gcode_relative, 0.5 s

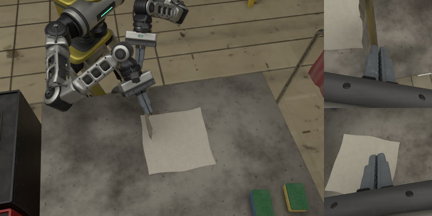R 548 -306 1107, 65 -27 -71, -39 -92 0, 2. L 408 -166 1107, 32 -64 -70, -89 -45 0, 2. Camera 886 -750 1986, -29 46 -84, 83 56 2

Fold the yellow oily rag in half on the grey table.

T1 G91 G1 X0.6 Y0.6 Z1.1 A0.0 B0.0 C0.0 S2.2
T2 G91 G1 X0.4 Y1.0 Z0.3 A0.0 B0.0 C0.0 S0.0
